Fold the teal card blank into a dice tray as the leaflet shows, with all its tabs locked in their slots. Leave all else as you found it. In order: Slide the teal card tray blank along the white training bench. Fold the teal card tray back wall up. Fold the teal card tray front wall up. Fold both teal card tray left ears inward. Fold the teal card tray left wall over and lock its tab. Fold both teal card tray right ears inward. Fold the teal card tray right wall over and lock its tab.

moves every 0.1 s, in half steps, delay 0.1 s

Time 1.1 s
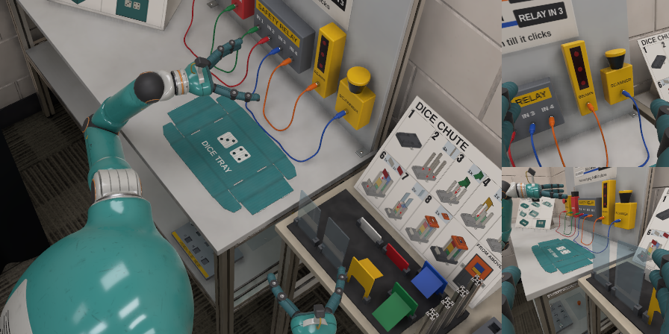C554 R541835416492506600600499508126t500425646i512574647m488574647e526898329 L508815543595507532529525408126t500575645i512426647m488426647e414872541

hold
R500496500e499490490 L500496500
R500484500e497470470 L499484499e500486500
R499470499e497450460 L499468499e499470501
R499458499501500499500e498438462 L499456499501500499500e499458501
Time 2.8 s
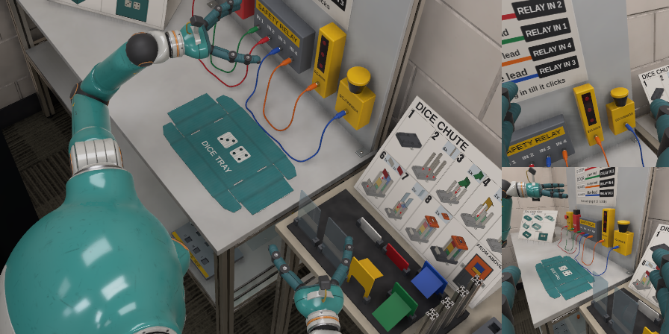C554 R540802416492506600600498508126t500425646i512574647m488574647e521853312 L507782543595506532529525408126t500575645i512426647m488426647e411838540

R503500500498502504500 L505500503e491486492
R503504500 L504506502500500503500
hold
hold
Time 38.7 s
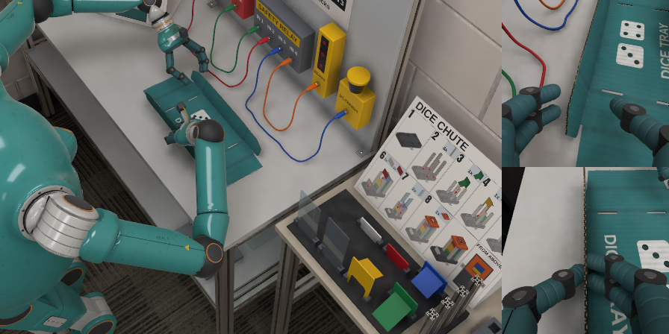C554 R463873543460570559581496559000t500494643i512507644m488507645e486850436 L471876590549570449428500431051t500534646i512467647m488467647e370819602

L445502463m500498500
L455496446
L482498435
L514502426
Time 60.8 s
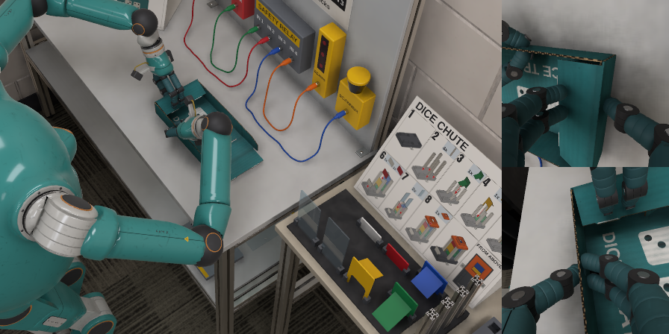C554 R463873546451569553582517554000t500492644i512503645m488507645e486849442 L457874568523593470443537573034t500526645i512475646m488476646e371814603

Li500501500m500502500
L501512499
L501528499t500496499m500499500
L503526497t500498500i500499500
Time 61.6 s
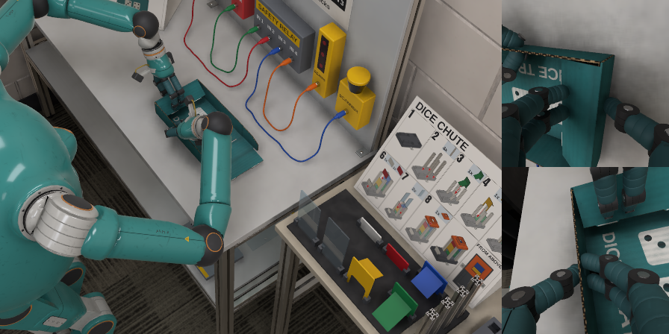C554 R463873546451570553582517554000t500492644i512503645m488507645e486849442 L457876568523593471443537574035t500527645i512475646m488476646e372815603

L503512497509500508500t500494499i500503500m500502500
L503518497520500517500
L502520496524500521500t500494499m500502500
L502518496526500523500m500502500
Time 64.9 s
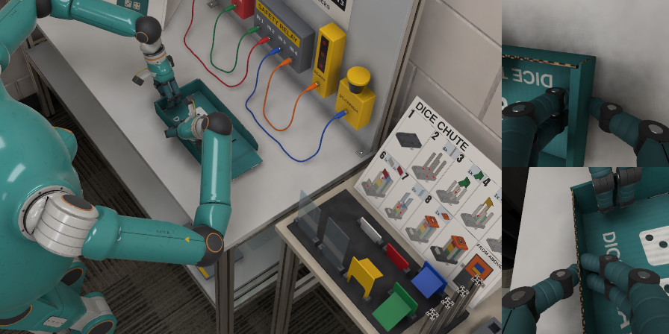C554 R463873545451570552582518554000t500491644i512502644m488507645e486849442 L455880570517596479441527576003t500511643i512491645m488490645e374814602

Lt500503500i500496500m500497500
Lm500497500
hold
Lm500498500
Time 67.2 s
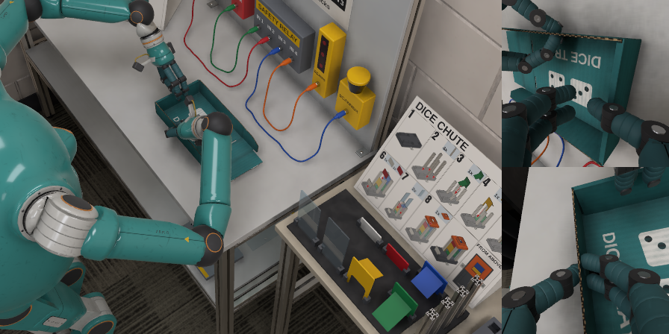C554 R463873545451570552582518554000t500492644i512503645m488507645e486849442 L462869568537580453452560563010t500510641i512482646m488483646e366819603

Lt500516506
Lt500518506
L499516501t500520507
L499508501t500522507
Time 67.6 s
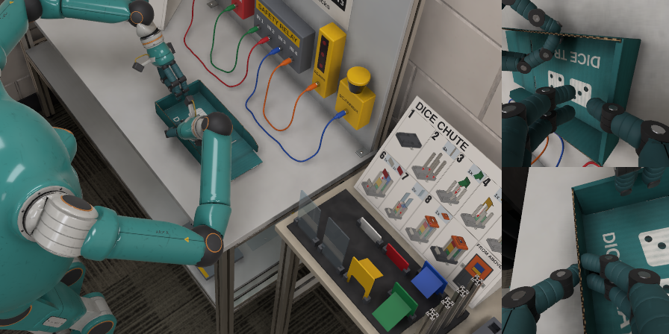C554 R463873545451569553582518554000t500492644i512503645m488507645e486849442 L462869568537580453451560563011t500511642i512482646m488482646e366819603

L500500500t500523507
R497508500 L500490500t500522505
R497506500t500517491i500487493m500487494 L499482501t500520504e500482503
R499502501t500506497i500495498m500495498 L498472504
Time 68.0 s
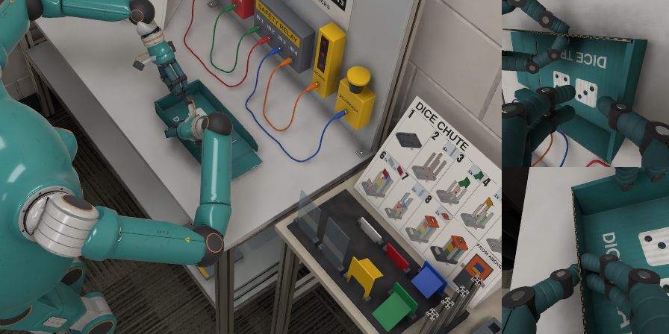C554 R463873546451570552582518554000t500492644i512503645m488507645e486849442 L462866568537580452451560563026t500525647i512482646m488482646e366817604

R499500501t500499500i500501500m500501500 L497470503t500510501
Rt500498500i500502500m500502500 L499480499499498501500t500499499
R499500499t500500499i500500499m500500499 L499492496497496503500t500488497
R500498500t500499500i500501500m500501500 L500500492494492505500t500486497
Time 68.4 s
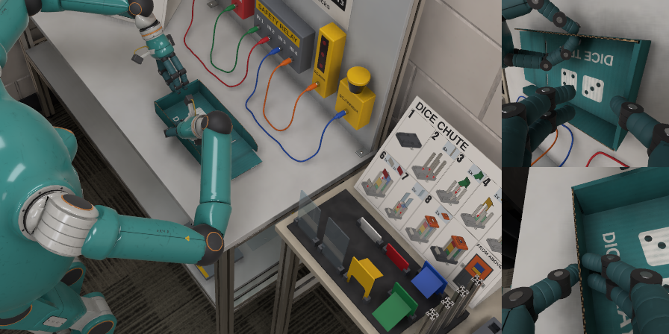C554 R462873546451570552582518554001t500489644i512505645m488509645e486849442 L462861568537580452450560562031t500530648i512482646m488482646e366814604

R500496500t500497500i500504500m500504500 L501502489491486508500t500493497
R500484500t500488501i500516501m500512501 L501504483488482511500t500492497i500504499m500504499
R500472500t500493501i500510501m500506501 L501504480487480512500t500497499i500499500m500499500
R500464500t500492501i500512501m500508501 L500504482487480512500t500498501
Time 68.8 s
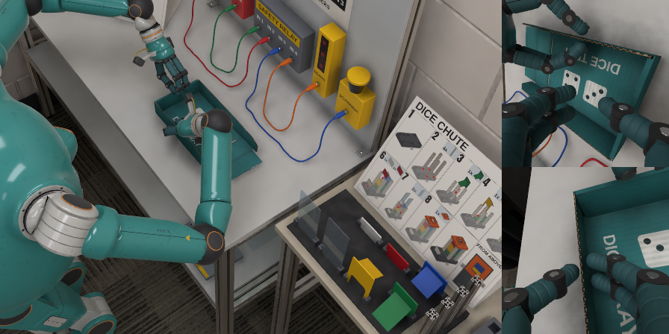C554 R462869546451570552582518554018t500481645i512515646m488517646e487847443 L462861564537579451438560550019t500519644i512484646m488484646e366815604

R500460500m500505501 L499504484488482511500
R499462501i500505501 L501502486488482511500
R501470501t500497500i500504500m500504500 L501502486488482511500
R507482499i500503500 L501504480485478513500
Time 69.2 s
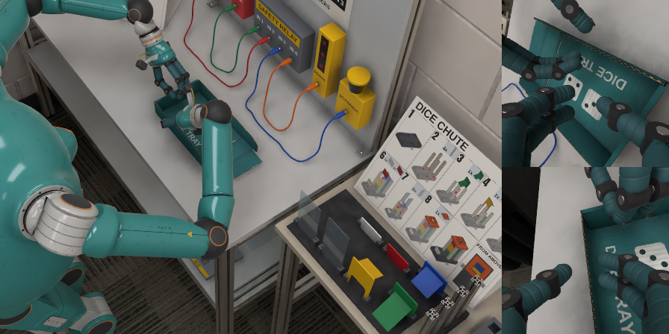C554 R462861546451570552582518554027t500477645i512521646m488521647e489844444 L462862561537578449427558535021t500520646i512482646m488482646e367815604

R511492498501502499500t500497500i500503500m500503500 L501504477483474517500t500501500m500499501
R520498498 L501504477483472517500
R526498499501502499500t500498500i500503500m500502500 L501504477482472516500i500499500m500499500
R533498498503502497500m500502500 L498504477482472516500
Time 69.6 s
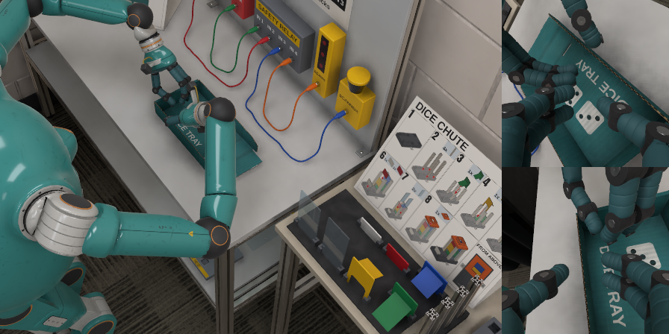C554 R467859545452570553583517553033t500474645i512524646m488524647e490843443 L463862556538576448414550512022t500520646i512481646m488481647e367815603

R538498498503504495500t500498500i500503500m500503500 L498504477482472516500e500496500
R546500497503504495500m500502500 L500504479482472516500m500499500e503494500
R550500496503504495500t500497500i500502500m500502500 L501504477481472517500i500499500
R550500496503504495500t500498500 L501504477481472517500
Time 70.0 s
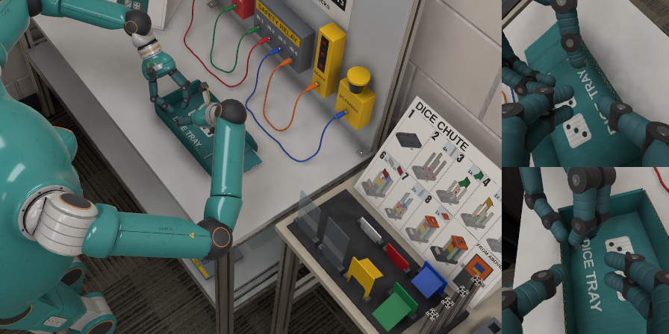C554 R476859545456570556585512551038t500472645i512527646m488527647e491841441 L463863551540574446409538486023t500520646i512481646m488480647e367815604

R553498496503504495500t500497500i500502500m500502500 L501504477482472516500t500501499
R558500496503504495500m500502500 L500504476482472516500t500501500
R560500495503504492500t500498500i500502500m500503500e509482492 L500504476481472517500t500501500
R561500496503506492500i500502500e509482492 L500504476482472516500
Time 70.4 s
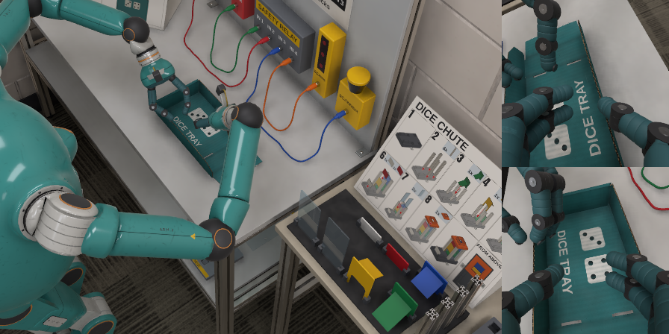C554 R489859544461571559587507549042t500470645i512529646m488529647e493838440 L463864546542572445410523462025t500521646i512480646m488480647e368815603

R564500497505506493500t500498500i500503500m500503500 L499506474483474517500t500501500i500499500m500499500
R568502493505506493500 L501506475482472519500
R564500494503506492500 L503504476482474516500
R540500497 L499504484490484509500
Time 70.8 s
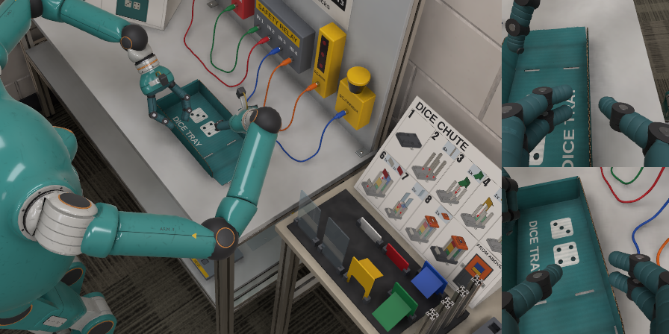C554 R504859543468571563589501545046t500468645i512531646m488531647e494836439 L463864540544571445419505442026t500522646i512479646m488479647e369815603

R513500499
hold
hold
R500502500 L498532504t500499500
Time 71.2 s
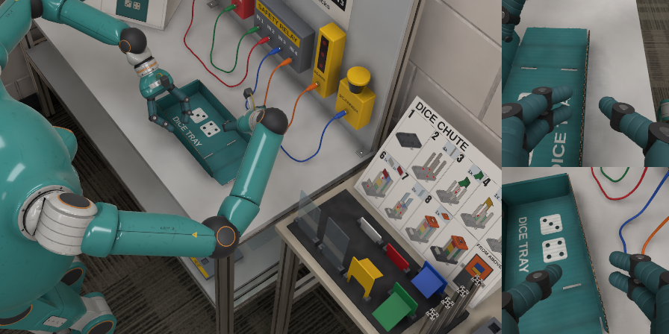C554 R505859543469571563590500545047t500468645i512531646m488532647e494835439 L463865539544571445420504440026t500522646i512479646m488479647e369816603

L497564505t500495498i500503499m500504499
L498560504499500499500t500497500i500503500m500503500
L498540504t500496500i500504500m500504500
L499520501t500500501i500500501m500501500
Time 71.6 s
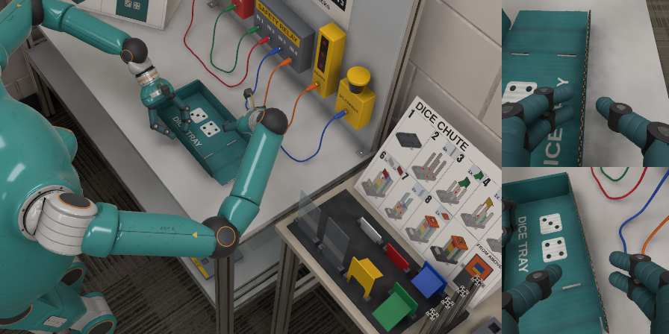C554 R505859543469571563590500545047t500468645i512531646m488532647e494835439 L462876540545570445420504440020t500519645i512482646m488482646e368822602

L500506500t500489496i500508497m500508497
Lt500499500i500502500m500501500
Lt500495498i500504499m500504499
Lt500501502i500499502m500499502
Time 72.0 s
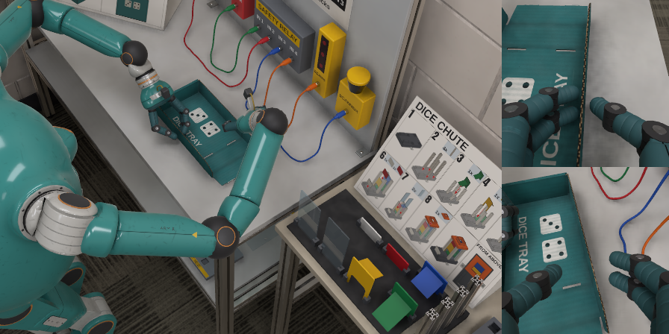C554 R505859543469571563590500545047t500468645i512531646m488532647e494835439 L462877540545570445420504440011t500513644i512486646m488486646e368822602

Lt500498501i500502501m500502501
Li500503501m500503501
Lt500497501i500505500m500505500
Lt500496501i500505500m500505500
Lt500496500i500505500m500505500
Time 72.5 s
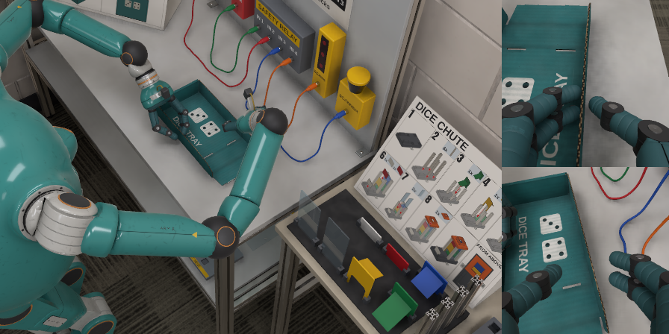C554 R505859543469571563590500545047t500468645i512531646m488532647e494835439 L462877540545570445420504440004t500511646i512489647m488490647e368822602

Lt500495500i500505500m500505500
L500502500t500496500i500505500m500505500
L500506500t500491496i500507497m500507497e503496500
L500512500t500481489i500514492m500514492
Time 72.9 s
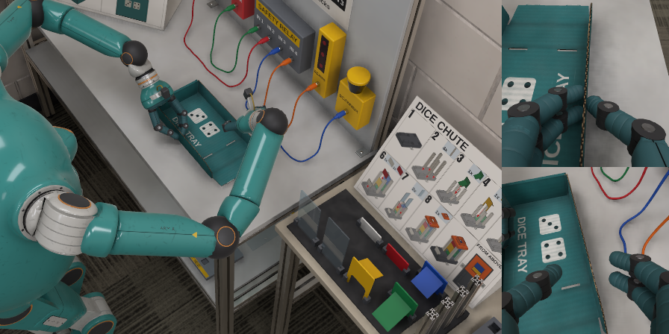C554 R505859543469571563590500545047t500468645i512531646m488532647e494835439 L462877540545570445420504440000t500508646i512493647m488493647e368822602

Lt500474483i500520489m500519489
Li500519490
Lt500476485
L500508503
R503500497
R514506485t500504500i500498500m500497500 L499510501
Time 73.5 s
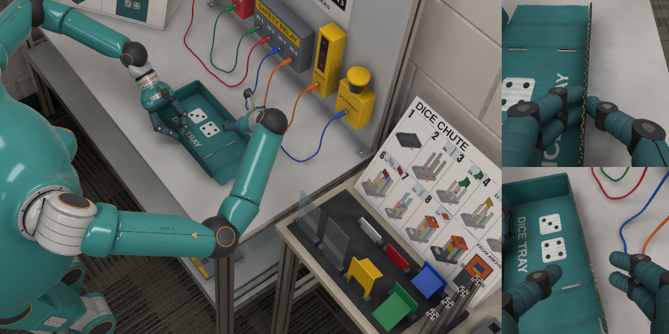C554 R505859543469571563590500545047t500468645i512531646m488532647e494835439 L462877540545570444420504440000t500506645i512493646m488494646e368822602

R526518472500498500500t500505499i500496499m500496499
R526536475t500504500i500497500m500497500 L497512503
R518552484t500497500i500502500m500502500
R511556488t500493501i500505501m500505501
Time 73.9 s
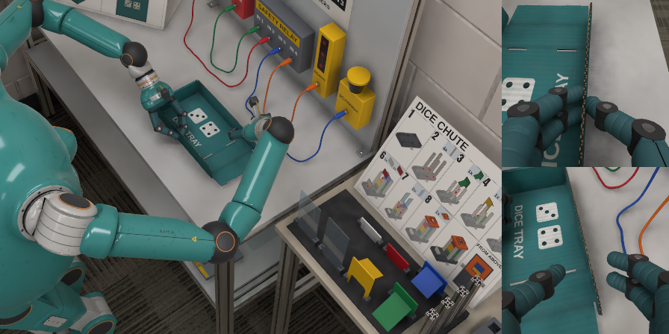C554 R510865538468571563589500545040t500472645i512529646m488529646e494838436 L462877540545570444420504440000t500506645i512493646m488494646e368822602

R504550486t500494500i500504500m500504500
R476530468t500495500i500505500m500505500
R447510453t500497500i500503500
R435500464
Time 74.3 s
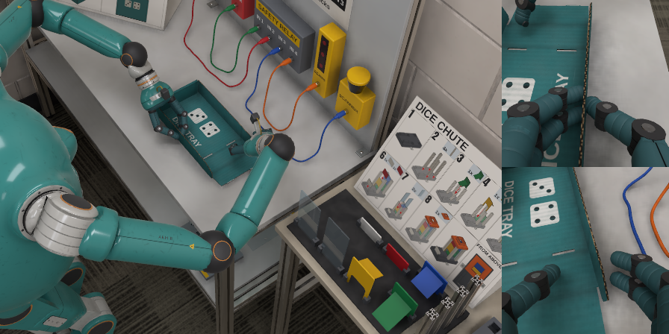C554 R507873533468571563589500545052t500465645i512534646m488534647e491843427 L462877540545570444420504440000t500506645i512493646m488494646e368822602

R430502490
R435504526
R446500548t500498500i500501500m500502500
R482494524
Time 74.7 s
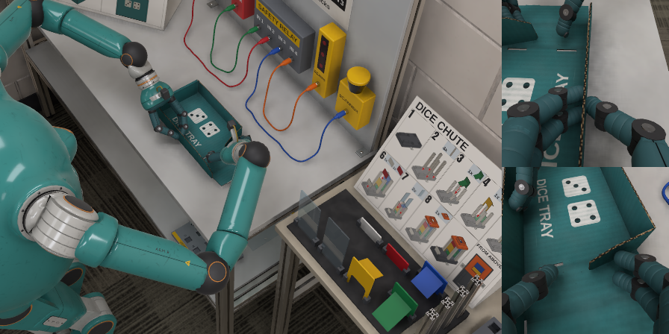C554 R492874533469571563589500545055t500464646i512536647m488535647e489847427 L462877540545570444420504440000t500506645i512493646m488494646e368822602

R518492484t500497500i500503500m500503500
R535490461
R535488458t500497500i500503500m500503500e509484465
R525480456501502501500
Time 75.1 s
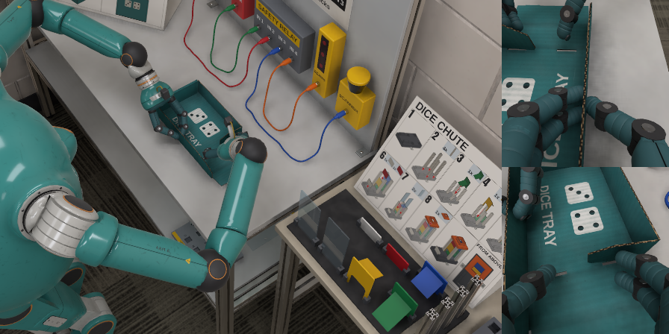C554 R495872529468571563589500545060t500461646i512538647m488538647e490844422 L462877540545570445420504440000t500506645i512493646m488494646e368822602

R512474454501506501500t500497500i500502500m500503500
R501474453500508500500
R493476456500510500500t500497500i500503500m500503500
R477492462i500503500
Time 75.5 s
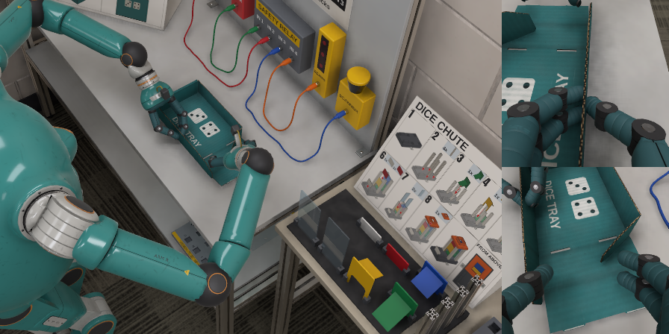C554 R498866519471570565591500541065t500458646i512540647m488541647e490842411 L462877540545570444420504440000t500506645i512493646m488494646e368822602

R463512471t500498500m500502500
R472534487
R493548504
R524536521
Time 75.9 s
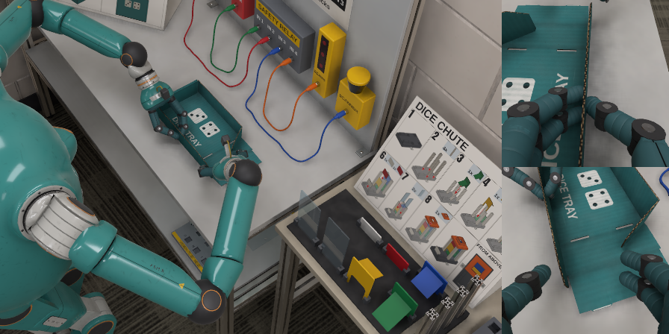C554 R492870514473570566592500539069t500456646i512543647m488542647e487845406 L462877540545570444420504440000t500506645i512493646m488494646e368822602

R550512535t500499500i500501500m500502500
R548502551
R528502561499498499500t500497500i500503500m500503500
R491502567499492499500t500497500
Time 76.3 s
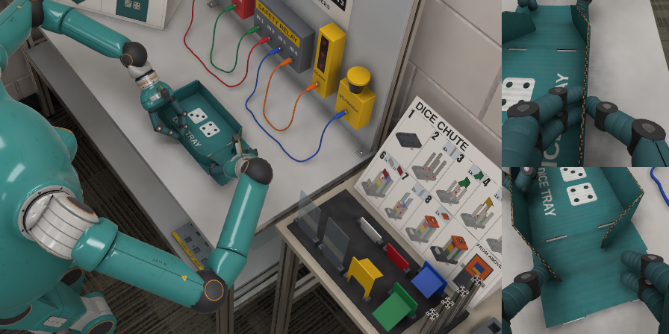C554 R500874523472570565592500540072t500455645i512543647m488544647e490845418 L462877540545570445420504440000t500506645i512493646m488494646e368822602

R458500567500482500500t500495500i500504500m500504500
R439500570500476500500t500495500
R435500571500476500500i500503500
R449500559500486500500t500497500
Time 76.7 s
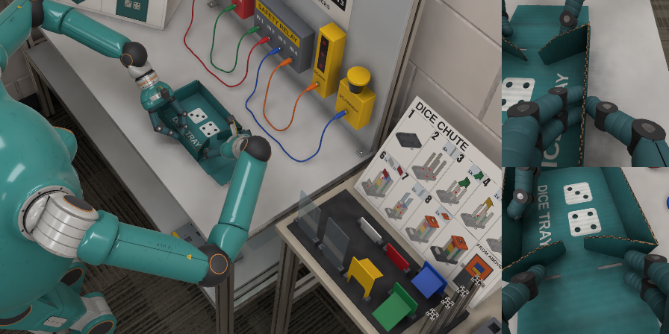C554 R491873538463570560585500552080t500450646i512546647m488547647e490846434 L462877540545570445420504440000t500506645i512493646m488494646e368822602

R471500537t500501500i500499500m500499500
R504500496t500508500i500495500m500495500
R529500463t500515500i500490500m500490500
R541500447500500497500t500522498i500484499m500485499
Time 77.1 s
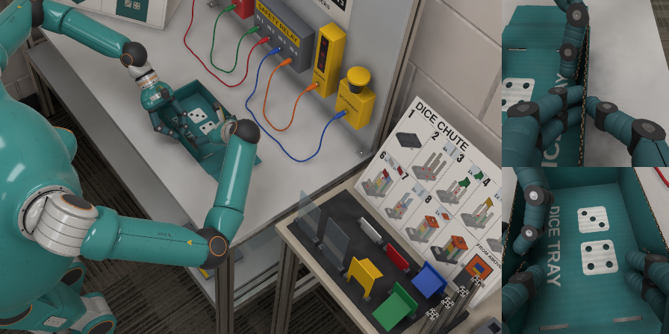C554 R487873542461571559583500556074t500454646i512545647m488545647e489846435 L462877540545570444420504440000t500506645i512493646m488494646e368822602

R541500447503500495500t500523496i500482498m500482498
R537502448505502493500t500510498i500492499m500491499
R533500449506502489500t500490502i500506501m500505501e502494442
R526496448508494482500t500484502i500511501m500510501
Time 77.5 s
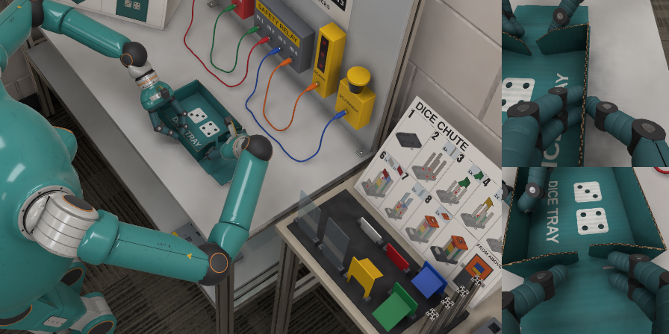C554 R495873530465571561584495555038t500475643i512529645m488529645e490845423 L462877540545570444420504440000t500506645i512493646m488494646e368822602

R518492449511482477500t500492502i500504501m500504501
R512492460513476475500t500497500i500501500m500501500
R510492469513474475500t500503500i500496500m500496500
R509492471511472477500t500506500i500496500m500496500
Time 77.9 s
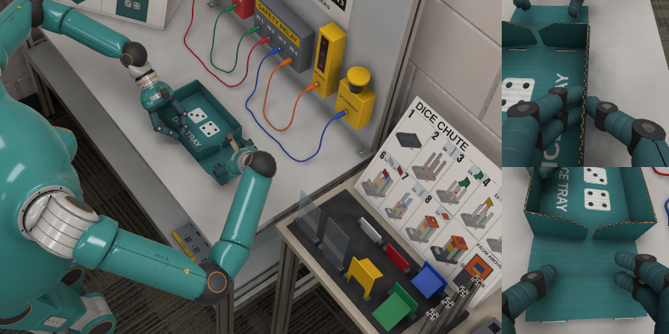C554 R499872520469571563573475564057t500463645i512536646m488536646e490843414 L462877540545570445420504440000t500506645i512493646m488494646e368822602

R509494468511472477500t500503500i500497500m500497500
R509500468511474477500t500502500
R509504465511474477500t500509498i500493499m500493499
R511508464511474477500t500503500i500497500m500497500
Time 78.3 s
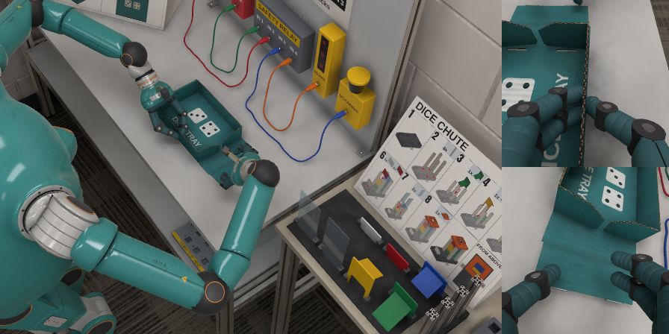C554 R501871513469571563552457574050t500467645i512533647m488533646e489843407 L462877540545570445420504440000t500506645i512493646m488494646e368822602

R512508465511476477500t500504500i500495500m500495500
R505506479508486485500t500505500i500496500m500496500
Rt500515496i500489498m500489498
Rt500502500i500498500m500498500
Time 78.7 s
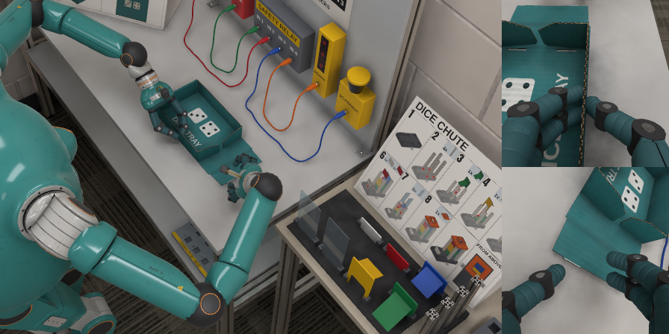C554 R503872507470571564535445576036t500474645i512527646m488527646e487843403 L462877540545570445420504440000t500506645i512493646m488494646e368822602

Rt500495501i500502501m500502501
R501502501500498500500t500494502i500502501m500502501 L497510500
R499502501503490495500 L497500500t500477486i500520489
R496502501505484488500t500503500i500497500m500497500 L497490500
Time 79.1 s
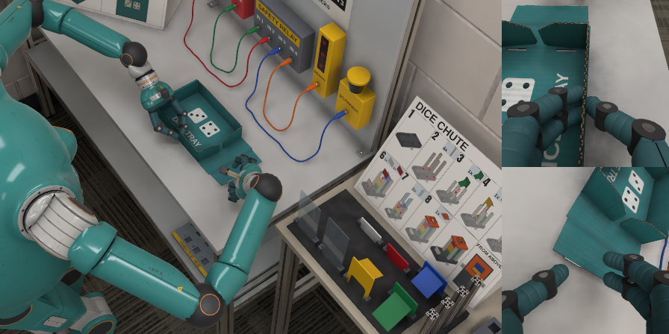C554 R503872507470570564534445576035t500474645i512526647m488526646e488843403 L462877540545570445420504440000t500506645i512493646m488494646e368822602

R493500501505480485500t500505499i500496499m500496499 L500480500
R492502500506478486500t500502500i500497500m500497500 L500474500
R493504498506478486500t500503499i500497499m500497499 L499474499
R494504500506482486500t500512497i500491498m500491498 L499476499
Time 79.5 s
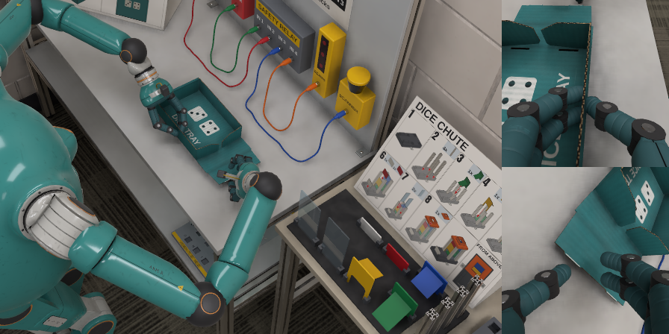C554 R501873507468571563515438577028t500477645i512522646m488522646e488843404 L462873540545570445420504440000t500506645i512493646m488494646e368819603

R496500501505488490500t500501500i500499500m500499500 L500486500
Rt500509498i500493499m500493499
Rt500495502i500503501m500502501
Ri500502501m500502501
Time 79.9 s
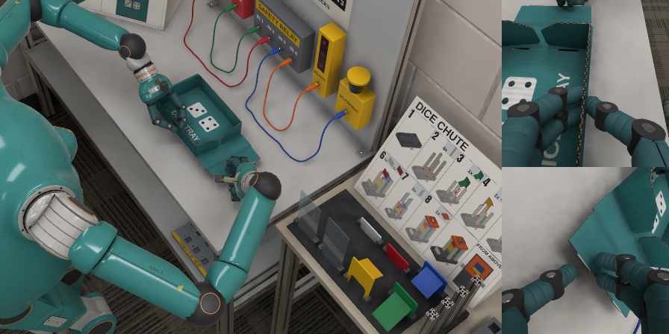C554 R501873507467571562506436576016t500484643i512517645m488517645e488843404 L462870540545570445420504440000t500506645i512493646m488494646e368818603

R500502500500500500500t500492502i500506501m500506501 L500500500
R500500500505492490500i500504501m500504501 L500492500
R497498500508484482500t500496501i500504501m500504501 L500486500
R496496501510480481500 L500486500
